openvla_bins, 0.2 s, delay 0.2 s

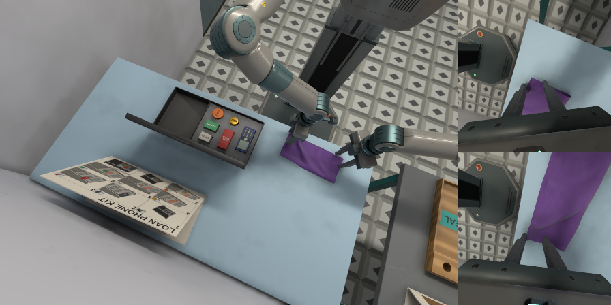R 259 -67 962, -6 30 95, -32 90 -30, 44. L 456 29 936, -9 28 96, 8 96 -27, 44. Base. Camera 903, 3 -31 -95

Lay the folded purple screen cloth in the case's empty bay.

131 124 106 129 125 118 87 131 123 103 128 126 123 89 128 128 128
